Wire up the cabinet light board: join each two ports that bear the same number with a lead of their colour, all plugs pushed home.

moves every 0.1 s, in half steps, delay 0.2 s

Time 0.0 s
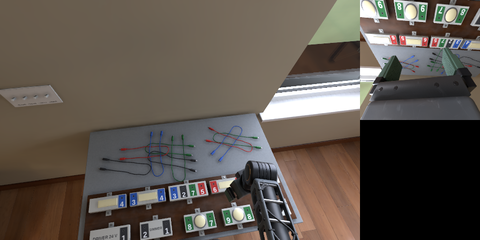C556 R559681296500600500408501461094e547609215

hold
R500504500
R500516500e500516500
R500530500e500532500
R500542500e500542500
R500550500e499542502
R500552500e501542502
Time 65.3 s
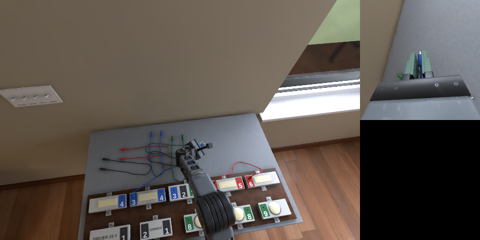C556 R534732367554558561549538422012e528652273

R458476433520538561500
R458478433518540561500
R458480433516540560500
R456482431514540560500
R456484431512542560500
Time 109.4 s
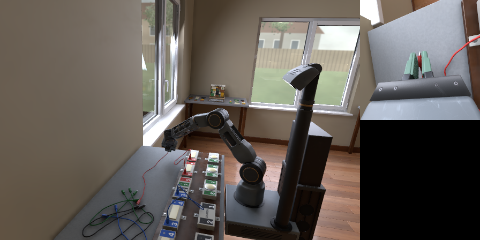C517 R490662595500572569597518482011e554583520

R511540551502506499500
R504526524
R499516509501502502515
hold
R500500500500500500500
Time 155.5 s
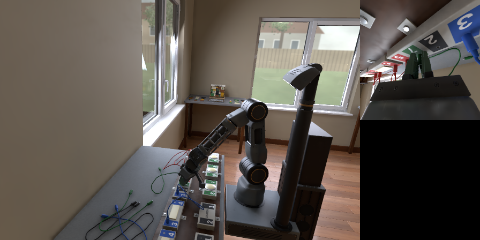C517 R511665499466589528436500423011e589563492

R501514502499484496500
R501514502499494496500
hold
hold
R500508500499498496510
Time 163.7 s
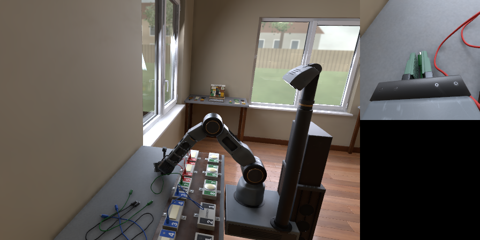C517 R476670551474547584595500530011e545585501

R541410482486518490500
R564404470476520485500
R580410461465520482500
R594420452456516481500
R603432447449510481500
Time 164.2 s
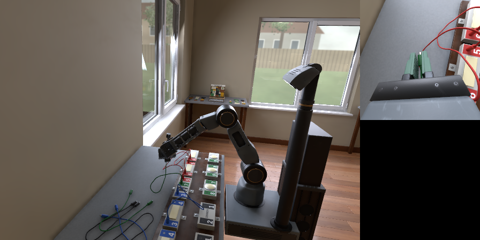C517 R488648546490561579598494517011e560573498

R611448440442504483500
R613466435434500486500
R617484432430498487500
R616502430427498490500
R608524433425500491500
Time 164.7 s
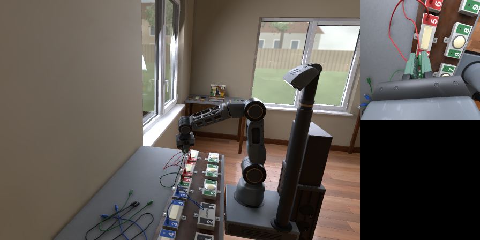C517 R517634530504593537598488518011e591563495

R597538436424502493500
R575550448427508495500
R556556458434512497500
R537558471451512497500
R522552482468510498500
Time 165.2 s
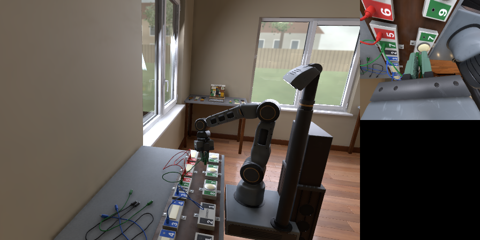C517 R542643514509595470598497521011e606563490

R510540491483506499500
R503526497
hold
hold
hold
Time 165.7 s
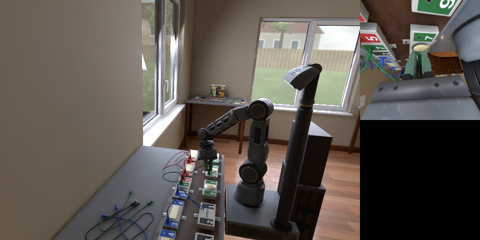C517 R546654510507586450599501515011e598562494

R500500500499500498500
R501510502
R502528506
R502536506
R501532504
R501524502
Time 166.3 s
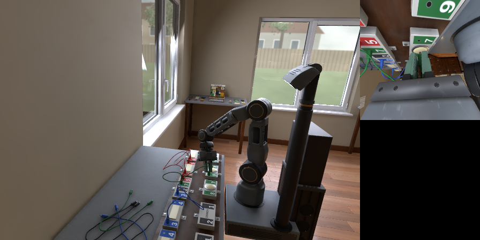C517 R547658511508586450599500515011e595563497

R500520500
R500518500
R500516500
R500512500
R500510500
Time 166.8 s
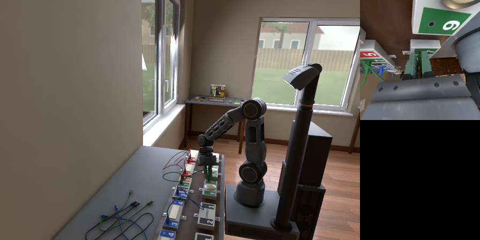C517 R547664511508586450599500515011e591563499

hold
hold
R500510500502488499500
R500512500502476499500
R500514500503472501500
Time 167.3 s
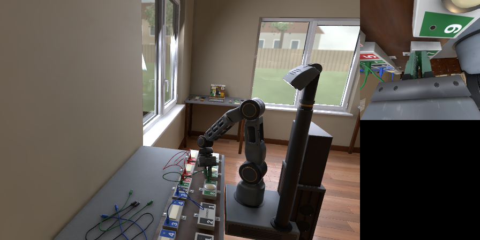C517 R546665511508586449599500516011e590563500

R500514500503476501500
R500512500502494499500
R503512501504516499500
R503514501504526501500
R503516501504526501500
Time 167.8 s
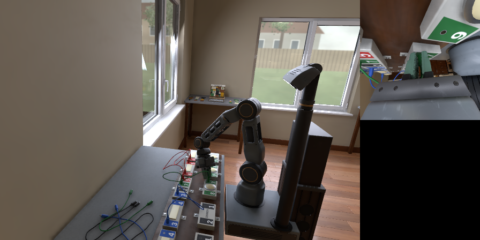C517 R546666511515586451595500530011e587564502

R503516501504516499500
hold
hold
R501508502504502501510
R501502502
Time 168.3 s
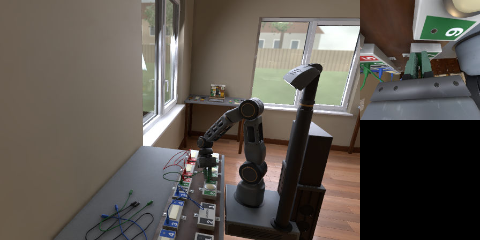C517 R546666511508585449599500516011e589563501

hold
R500500500
R499492503
R499482504
R497470509
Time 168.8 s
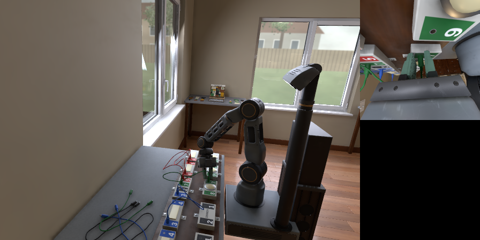C517 R547666511508586450599500515021e590563500

R495458510502498499500
R484448503508488504500
R472444490514476510500
R453448473522464516500
R435452456528452520500
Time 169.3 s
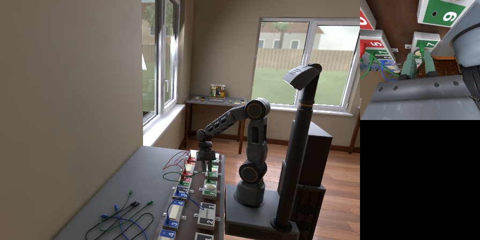C517 R544655512508589455598502521021e595562496

R419458440528448522500
R408464431526448523500
R401470423525448523500
R397476418522452522500
R394482415520458523500
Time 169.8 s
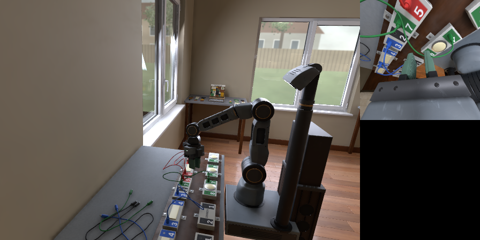C517 R523643498505598482577508564021e599562493

R392488416518464522500
R392496416518468522500
R392502416516470522500
R393508413514474523500
R393514413512476523500
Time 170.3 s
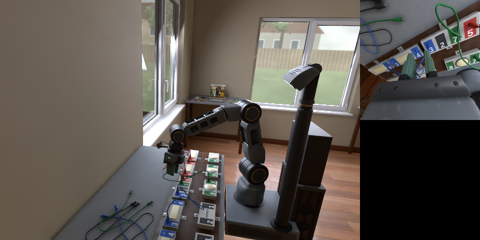C517 R495639475488599501547505588021e582564490

R394524415510478524500
R395532417509480522500
R405540424509484520500
R419544434508486518500
R441538454506490513500
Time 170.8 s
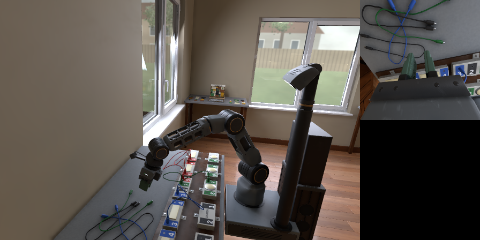C517 R466644451467594507527502596021e560574478

R464530474504494507500
R484516490
R496506499
hold
hold
